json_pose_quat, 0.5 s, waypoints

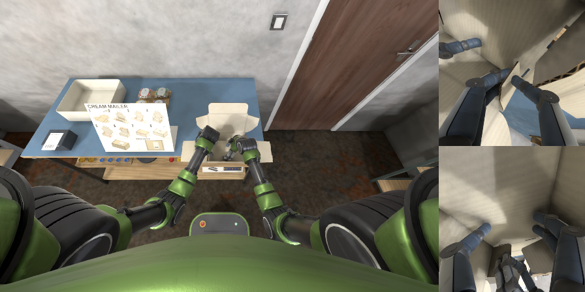R 524 -45 822, 2 43 -90, -98 16 6, 70, tips 0 -44 145, 12 43 147, -12 42 147. L 564 50 848, 45 -25 -86, -27 88 -40, 0, tips 0 6 144, 12 -8 147, -12 -9 147. Base. Head 0 62. Camera 94 0 1696, 47 0 -88, 0 -100 0
{"right": {"position": [0.524, -0.045, 0.822], "rotation": [0.151, -0.625, 0.748, 0.164], "gripper": 0.070, "thumb": [0.000, -0.044, 0.145], "index": [0.012, 0.043, 0.147], "middle": [-0.012, 0.042, 0.147]}, "left": {"position": [0.564, 0.050, 0.848], "rotation": [0.203, -0.180, 0.947, -0.172], "gripper": 0.000, "thumb": [0.000, 0.006, 0.144], "index": [0.012, -0.008, 0.147], "middle": [-0.012, -0.009, 0.147]}, "base": [0.000, 0.000, 0.000], "head": [0.001, 1.081]}

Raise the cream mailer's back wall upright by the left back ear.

{"right": {"position": [0.520, -0.044, 0.809], "rotation": [0.144, -0.623, 0.750, 0.170], "gripper": 0.083, "thumb": [0.000, -0.053, 0.146], "index": [0.012, 0.051, 0.147], "middle": [-0.012, 0.041, 0.147]}, "left": {"position": [0.562, 0.050, 0.830], "rotation": [0.197, -0.181, 0.948, -0.174], "thumb": [0.000, -0.012, 0.134], "index": [0.012, 0.011, 0.136], "middle": [-0.012, 0.014, 0.135]}}
